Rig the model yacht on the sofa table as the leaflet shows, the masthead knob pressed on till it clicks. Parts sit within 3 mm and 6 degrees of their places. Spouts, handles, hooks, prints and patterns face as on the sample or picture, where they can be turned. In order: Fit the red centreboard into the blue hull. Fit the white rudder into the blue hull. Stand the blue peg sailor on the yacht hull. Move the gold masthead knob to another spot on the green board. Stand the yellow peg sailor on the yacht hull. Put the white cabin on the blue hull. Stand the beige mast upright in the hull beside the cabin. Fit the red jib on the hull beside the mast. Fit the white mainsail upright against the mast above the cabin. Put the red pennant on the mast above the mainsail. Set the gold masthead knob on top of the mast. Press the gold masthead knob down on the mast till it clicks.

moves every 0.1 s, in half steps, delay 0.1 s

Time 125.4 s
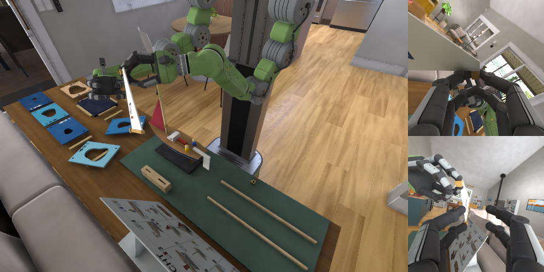C545 R427581381548472416412476458036t518474647i518526647m482526646r482474647e460587477 L442565383401504488489419558003t519509645i518490645m482495645r482504645e554609427

L459478523524506519500
L471484518518504514500
L481486512514502509500
L491492508508502506500
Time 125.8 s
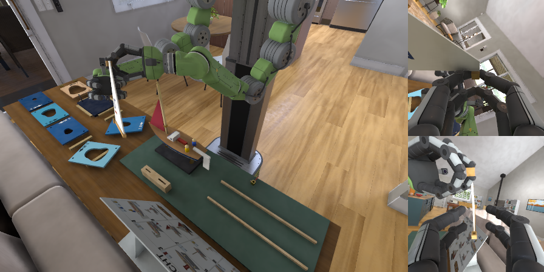C545 R427581381548472416412476458036t518474647i518526647m482526646r482474647e460587477 L433561387401495491501410543003t519509645i518490645m482495645r482504645e550608426

Lt499474484i500540470m500537471r500463471
L503498500t499479489i501535477m500531479r500469479
Lt499485493i501527484m500524486r500476486
Lt500488495i501523488m500520489r500480489
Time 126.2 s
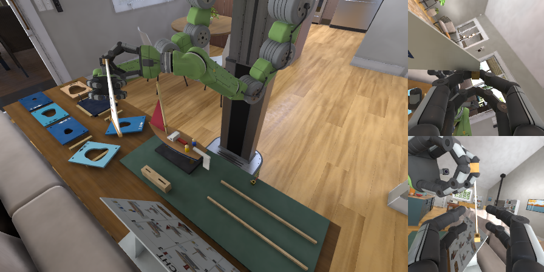C545 R427581381548472416412476458036t518474647i518526647m482526646r482474647e460587477 L432561388401493492503409541004t518510645i518490645m482495645r482505645e550608426

Li501523488
Lt500486494
R506498500 L506498500
hold
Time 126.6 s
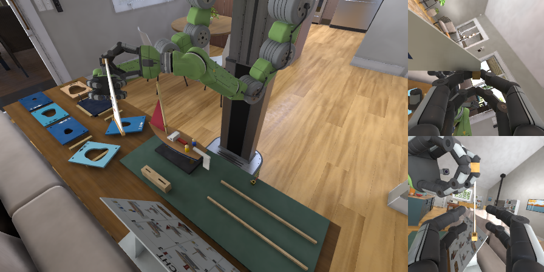C545 R427581381548472416412476458036t518474647i518526647m482526646r482474647e460587477 L432561388401493492503409541005t519511646i518490645m482495645r482505645e550608426

hold
R503496500
hold
R503498500t500503500i500496500m500498500r500503500e495486494 Le504488502
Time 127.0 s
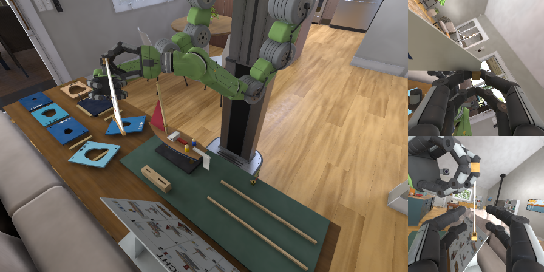C545 R427581381548472416412476458036t518474647i518526647m482526646r482474647e460587477 L432561388401493492503409541005t519511646i518490645m482495645r482505645e550608426

R509498495500498497500t500505500i500494500m500496500r500505500
R514494488502496496500t500505500i500494500m500496500
R520492477502496496500t500505500i500494499m500496500r500505500
R525486468502496496500t500505500i500494499m500496500r500505500
